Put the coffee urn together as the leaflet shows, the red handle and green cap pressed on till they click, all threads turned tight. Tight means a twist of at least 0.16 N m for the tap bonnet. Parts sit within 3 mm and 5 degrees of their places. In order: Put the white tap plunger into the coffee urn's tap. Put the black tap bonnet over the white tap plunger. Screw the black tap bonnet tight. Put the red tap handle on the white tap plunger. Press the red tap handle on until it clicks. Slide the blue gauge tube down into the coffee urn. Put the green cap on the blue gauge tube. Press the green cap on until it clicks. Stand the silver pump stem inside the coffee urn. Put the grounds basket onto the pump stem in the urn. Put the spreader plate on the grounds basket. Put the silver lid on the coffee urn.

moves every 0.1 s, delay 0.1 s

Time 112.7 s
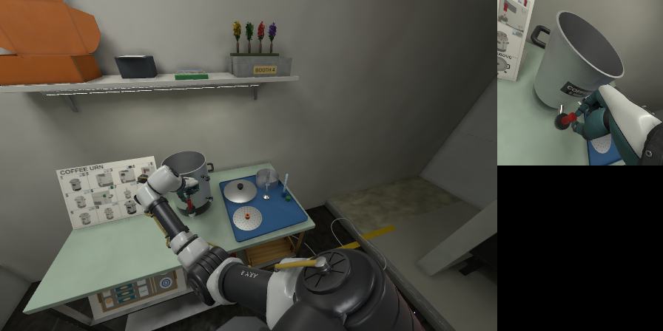C535 R435636376500600500513500599002t515533624i516556626m506543574r490540566l478539559e480617293 E454535

Rt500504500
Rt500504500i500499500
Rt500505500
Rt500505500
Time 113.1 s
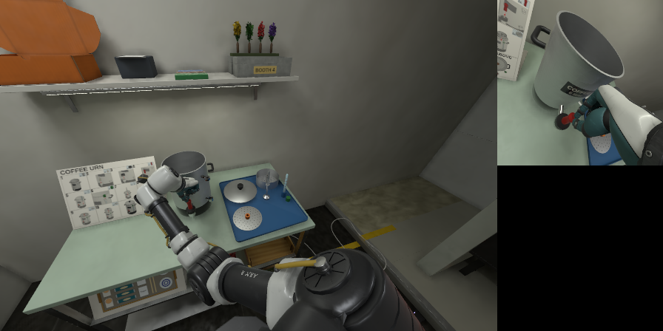C535 R435636376500600500513500599000t515537624i517551625m506543574r490540566l478539559e480617293 E454535

hold
Rt501505498i501494498m500500499r500500499l501500499
Rm500500497r500500497l501501498
Rl501500498
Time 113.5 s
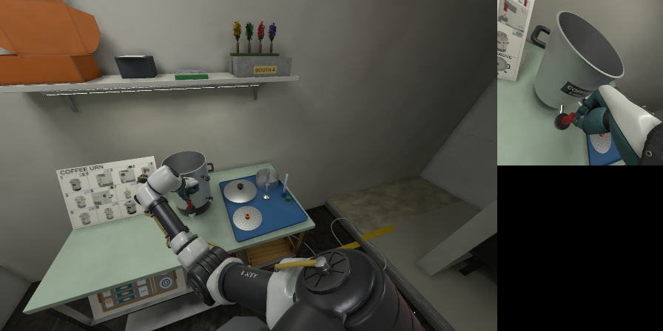C535 R435636376500600500513500599000t515540625i517552626m506543574r490540566l479539559e480617293 E454535

R500498499m500500497r500500497l500500498
R500500500t500505499m500500497r500501498l500501498
R500502501r500501498
R500505501
R500506500t501504498l500500499
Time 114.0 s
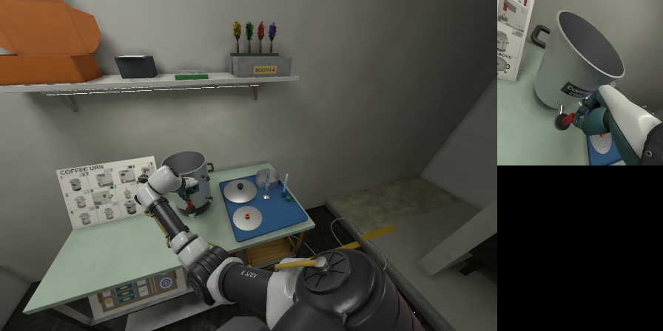C535 R435637376500600500513500599000t515540624i517551625m506543569r490541562l479540556e480617294 E454535

R500507499
R500509499i501496499
R500510499
R500511498i500498499
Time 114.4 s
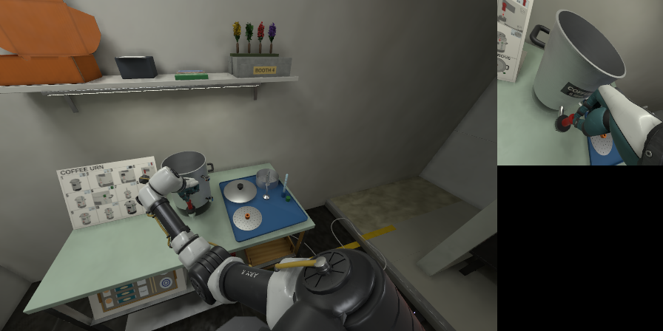C535 R435637377499600501513499599000t515538624i517549625m506543569r490541561l478540555e480617294 E454535

Rt500505499
Rt500506499
Rl501500501
Ri500501500m500500501r500500501
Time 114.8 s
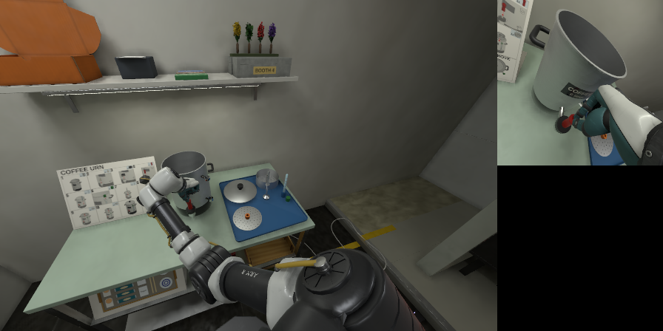C535 R434638378499600502513499599000t515537625i517547624m506543569r490541561l478540555e480617295 E454535

Rm500500502r500500502l500500502
R500512498m500500503l500499502
R500514498r500499502
R500514498m500500502l500500501
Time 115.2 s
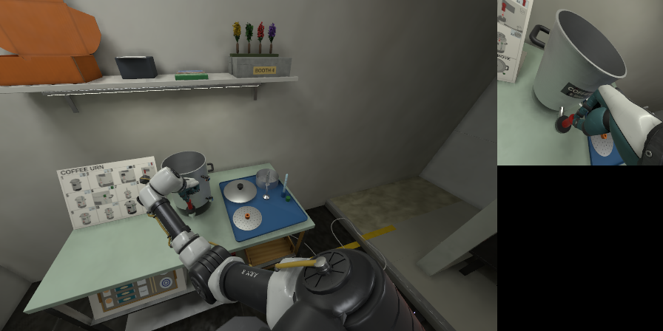C535 R434638378499600502513499599000t515538625i517548624m506543571r490541563l478540557e480617295 E454535

Rt501506499
Rr500500501l500500501
Ri500501500
Rt501505499i500502501m500500501r500500501
R500514497
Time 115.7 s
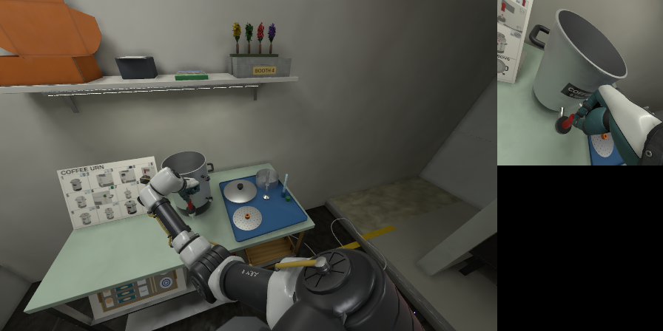C535 R434638379499600502513498599000t514538625i517548625m506543573r490540565l478539558e480617295 E454535

R499515498
R499516499t501506499i500499500l501500501
Rt501507498i500497499m500500499l501500500
Rr500500499
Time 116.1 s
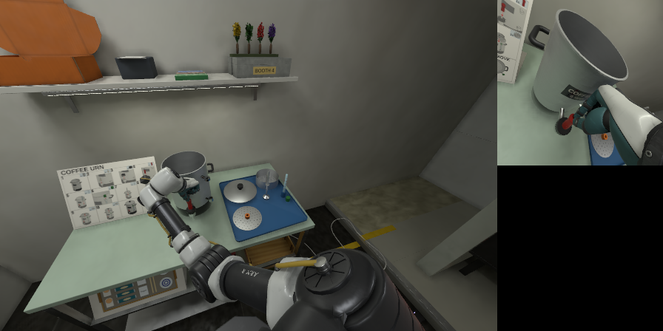C535 R434638379499600502513498599000t515539625i517550625m506543573r490540565l479539559e480617296 E454535

Rt501507498i500496499m500500498r500500498l500500498
Rm500500498
hold
R500517498t501504499i500499500
R500518499m500500501r500500501l500500501
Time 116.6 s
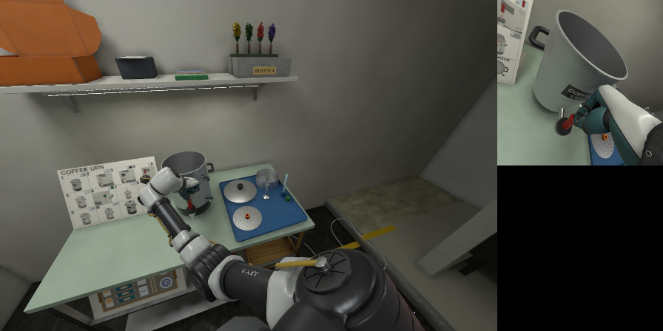C535 R434638380499600502513498599000t514540625i517550625m506543571r490540563l479539557e480616296 E454535

R500518499
Rt501507498i500497499
hold
Rm500500499r500501498l501500499
hold
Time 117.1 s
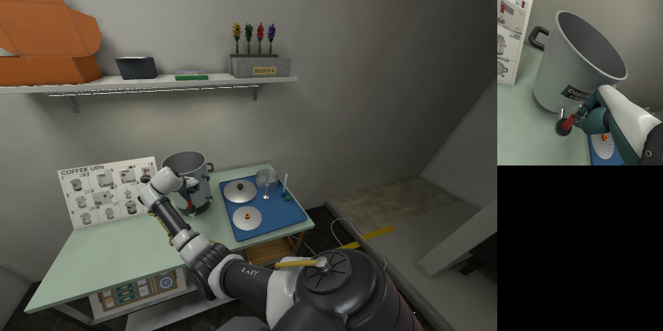C535 R434638380499600503513498599000t514539625i517550625m506543572r490540564l479539558e479616297 E454535

R500519498
R499520500
R499521500
hold
hold
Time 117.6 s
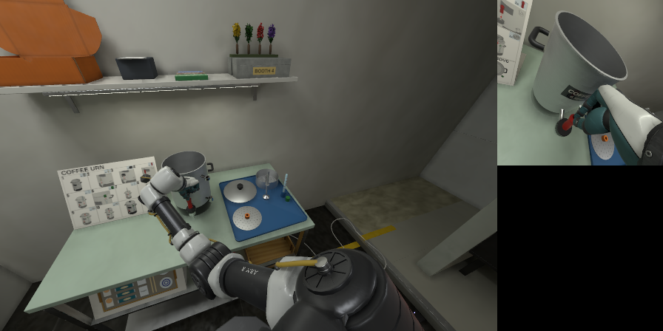C535 R433638381499600503513498599000t514539625i517550625m506543571r490541562l479539557e479616298 E454535

R500523500
R500525501
R500526500
Rt502509498i501495498
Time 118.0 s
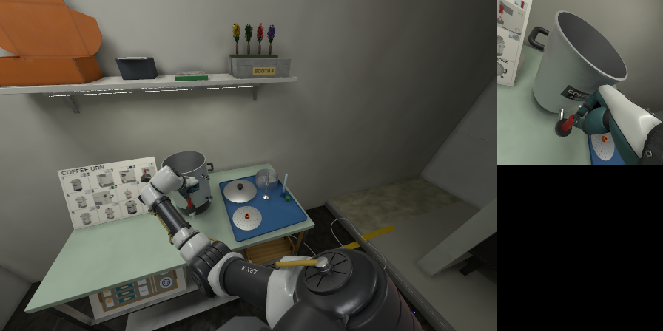C535 R433638382499600503513497599000t514538625i517549625m506543571r490541562l479539557e479615298 E454535

Rm500500499l500501499
hold
Rm500501498r500500499l500500499
R500525498
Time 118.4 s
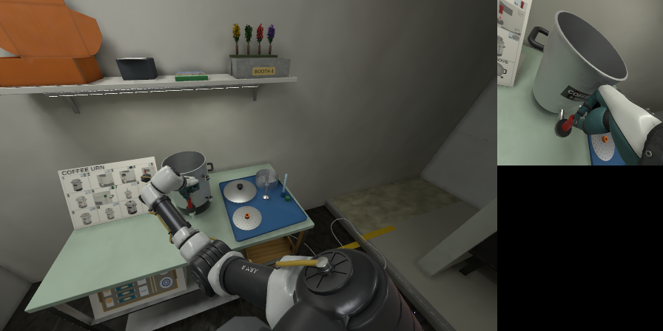C535 R433638383498600503513497599000t514537626i517549625m506543570r490541562l479540556e479615299 E454535

R501522497
R501519495
R501516494i500497499r499500499l500500499
R502513493
R502510493
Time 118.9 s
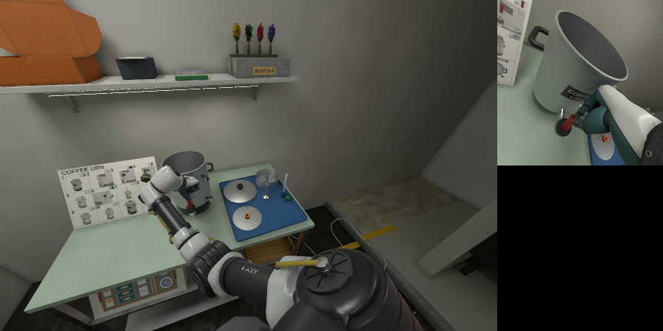C535 R433638381499600502513498599000t514539625i517550625m506544569r490541561l479540555e479615298 E454535

R502507492
R502505492
R502502492
R502499493
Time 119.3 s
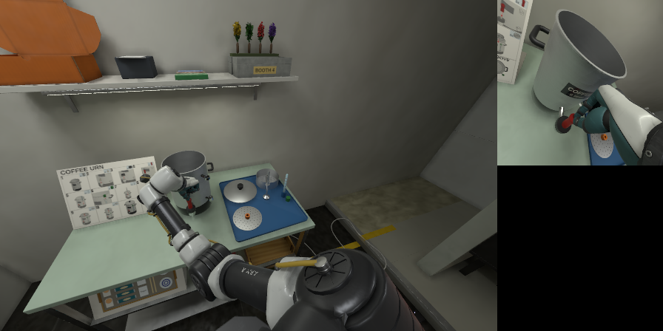C535 R434638379499600501513499599000t514540625i517551626m506544569r490541561l478540555e480616295 E454535

R501497493t501506498
R501494493l501500501
R501493494r500500501
hold
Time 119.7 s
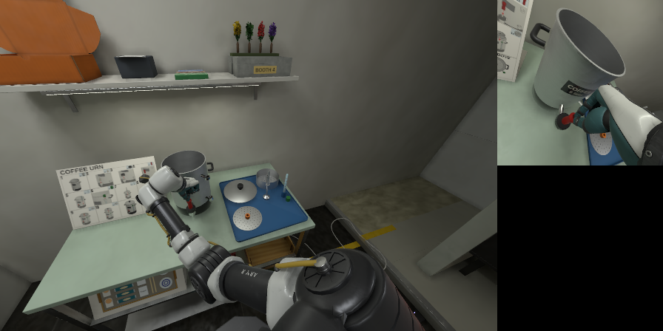C535 R435637377500600500513500599000t514541625i517552626m506544569r490541561l479540555e480617294 E454535

Rr500501500
R500498498l500500499
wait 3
R499500501i501495498
R498502502
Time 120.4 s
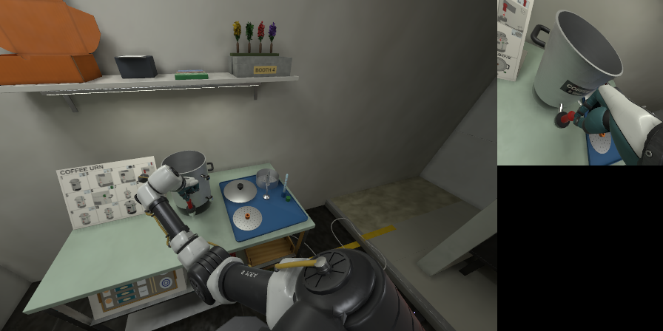C535 R435636376500600500513500599000t514541625i517551626m506544569r490541561l478540555e480617294 E454535

R498504503
R499505502t501505498
R499506501i501496499
R499507500
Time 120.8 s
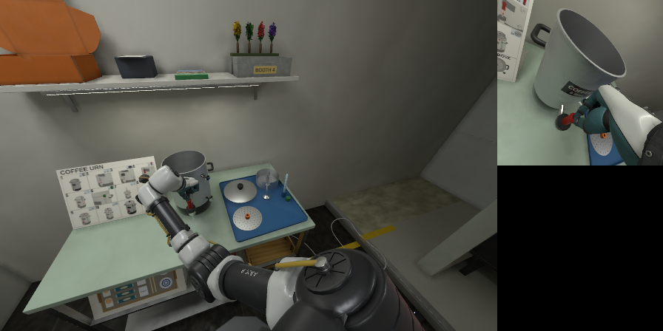C535 R435637378500600500513500599000t514541625i517551625m506544569r490541561l478540555e480616294 E454535

R500509499t501505498
R500510499
R500510499
R500510498
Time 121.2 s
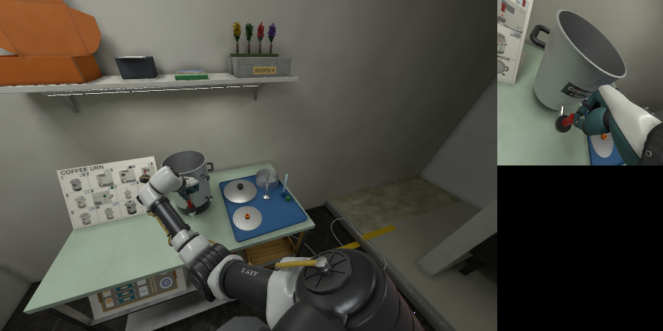C535 R434638379499600501513499599000t514539625i517549625m506544569r490541561l478540555e479616296 E454535

hold
Rt501507498i500498499
hold
R500511497t501508498
R500513498
R500515498i500497499
hold
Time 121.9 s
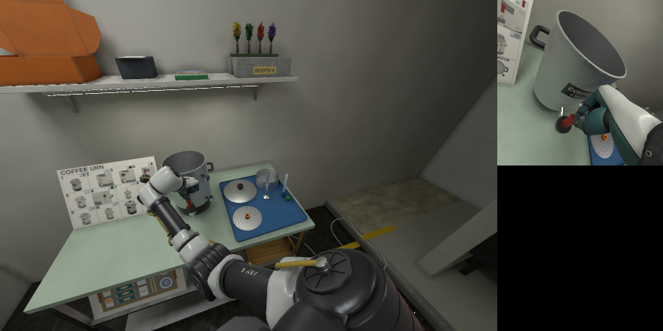C535 R434638380499600502513498599000t514539625i517548624m506544569r490541561l478540555e479616296 E454535

hold
R500516499t502509498
R500517500
hold
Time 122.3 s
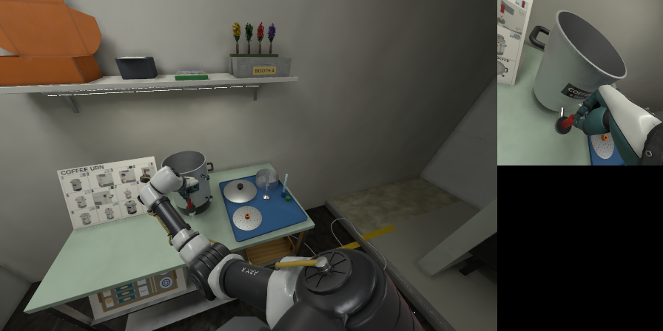C535 R434638380499600502513498599000t514538625i517547624m506544569r490541561l478540555e479616297 E454535

hold
R499519500
R499521501
hold
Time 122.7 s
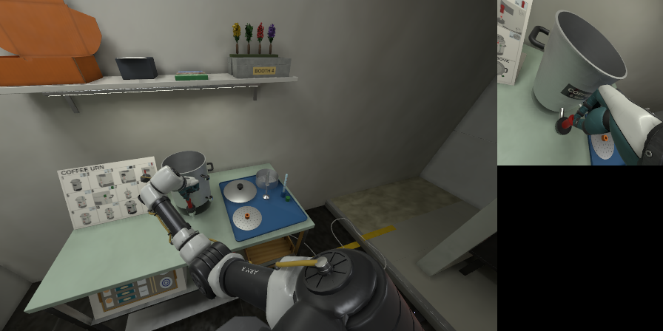C535 R433638381499600502513498599000t513538625i517547624m506544569r490541561l478540555e479616297 E454535

hold
R500524500
R500526501
hold
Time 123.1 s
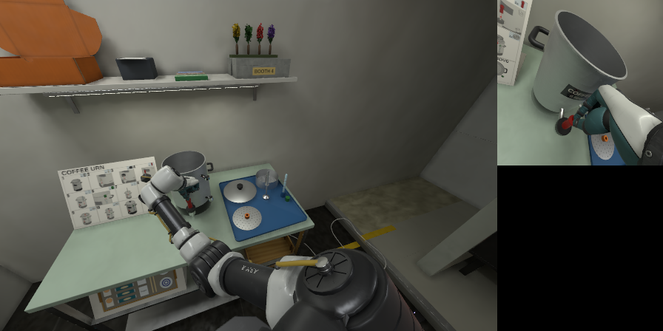C535 R433638382498600502513498599000t513537625i517547624m506544569r490541561l478540555e479615299 E454535

Ri501496499
hold
hold
hold
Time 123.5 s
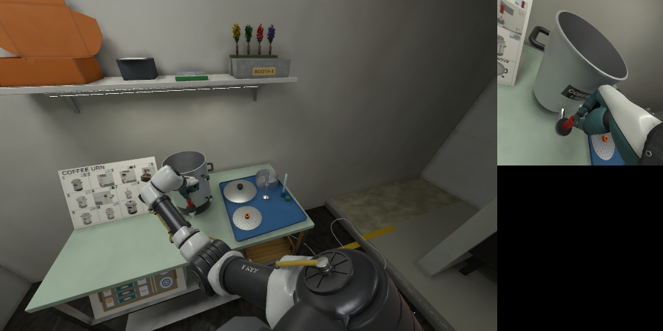C535 R433638382498600502513499599000t511538625i518547624m506544569r490541561l478540555e479615299 E454535

R501523498
R502520497
R502517497
R502514496
R502511495
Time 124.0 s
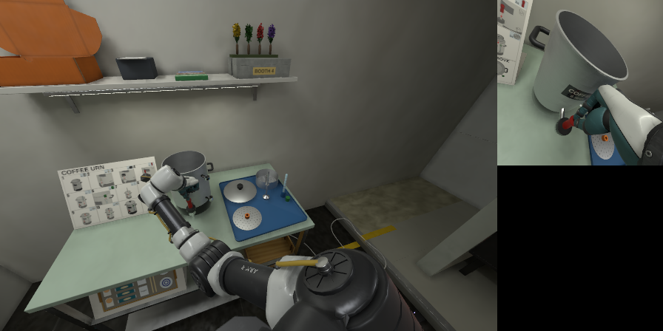C535 R433638381499600501513499599000t511538625i518547624m506544569r490541561l478540555e479615298 E454535

R502508495t504504499i499503501m500499501r500500501l501500501
R501505494m500499503r500499503l501500502
R501502494m500500504l500500503
R501500494t504506499i499500500m500500503r500499503
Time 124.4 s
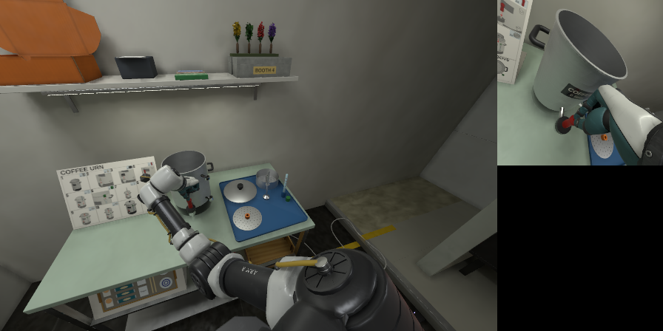C535 R434638380499600501513499599000t511539625i517549625m506543570r490541562l479540556e480616296 E454535

R501497494t503507499i500499500r500500501
R501494495i500498499
R501492495i501497499m500500499r500500499l501500499
Rt503507498i501496499m500500498r500500498
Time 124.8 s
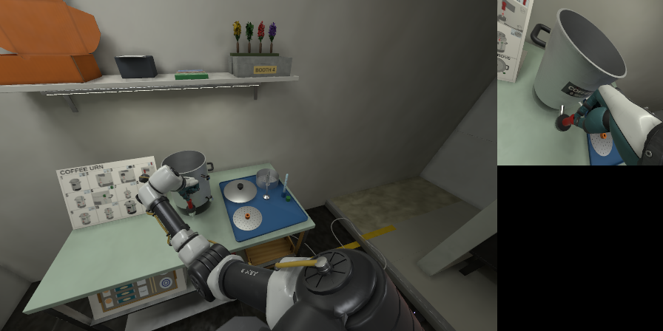C535 R435637378500600500513500599000t512540625i517551625m506543573r490540565l478540558e480616295 E454535

R500496497i501495499m500500497l500500498
Rt503506498r500501498
Ri500496499
Ri500496499
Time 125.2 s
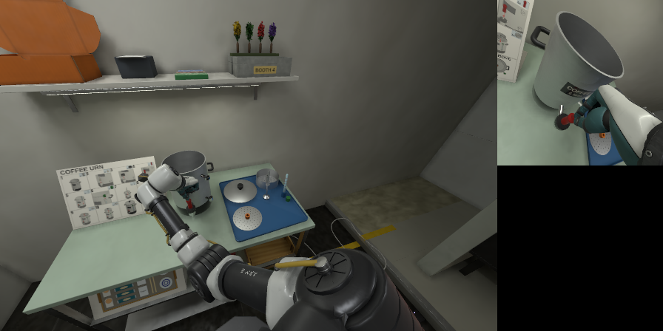C535 R435636377500600500513500599000t513541625i517551625m506543570r490541562l478540556e479616295 E454535

Rl501500500
Rt503505499
R500500499t503506499
R500502500t503506498i501497499
R500505501t503505498
R500507501
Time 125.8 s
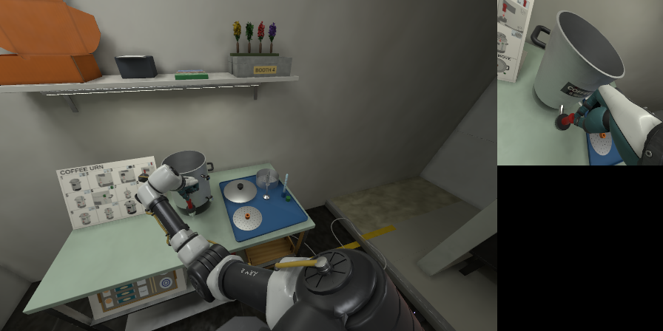C535 R435637377500600500513500599000t513541625i517551625m506543570r490541562l479540556e479616295 E454535

R500507501t502506498
R500508501t502506498m500500499
R499509500r500500499l500500499
R500511500
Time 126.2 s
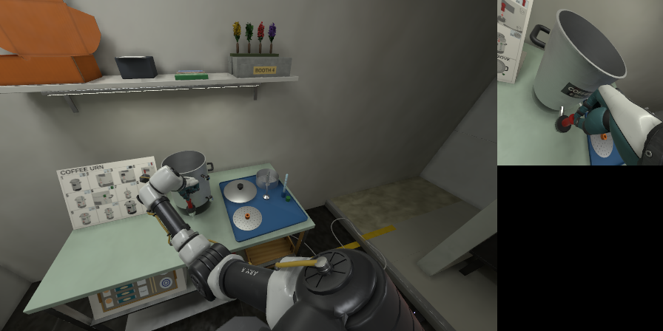C535 R434638379499600501513499599000t513540625i518549625m506543569r490541562l479540556e480616296 E454535

Ri500498499
Rm500500499
Rt503508498
Ri500498499
hold
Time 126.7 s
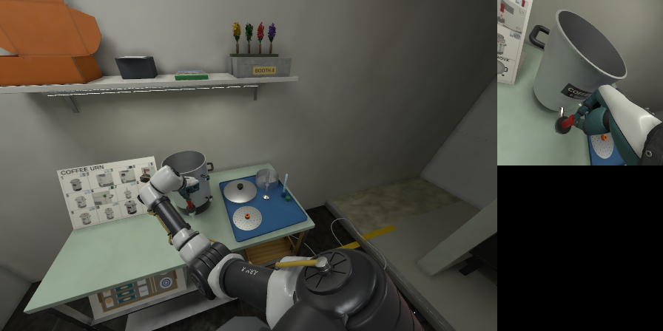C535 R434638380499600501513499599000t512539625i517548624m506543568r490541561l479540555e480616297 E454535

R500511498
R499512499
R499513500
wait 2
R500515500
